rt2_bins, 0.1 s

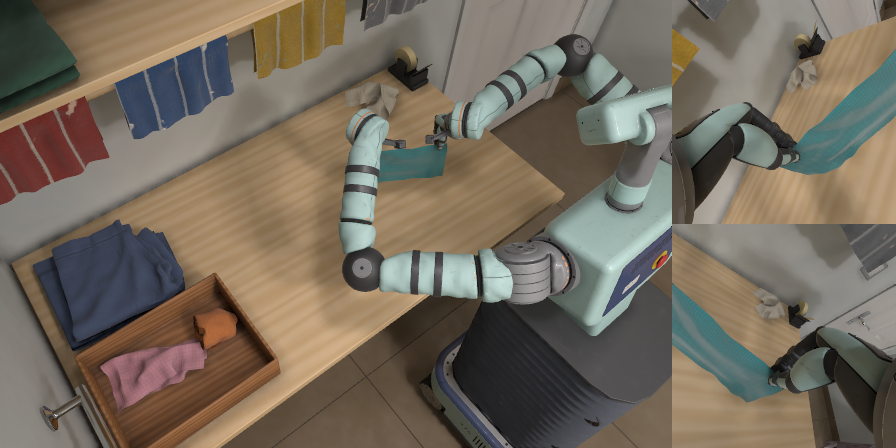R 479 67 1020, 0 1 -100, 86 -52 0, 0, tips 12 31 105, 18 41 105, 4 44 106. L 574 235 1018, 0 0 -100, -87 50 0, 0, tips 13 -31 105, 18 -42 105, 4 -42 105. Base. Camera -104 854 2052, 44 -35 -83, -61 -79 2

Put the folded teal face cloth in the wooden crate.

0 128 127 128 128 128 128 255 128 128 128 128 128 128 128 128 128 128 127 128 128 128 128 254 128 128 128 128 128 128 128 128 128 128 129 128
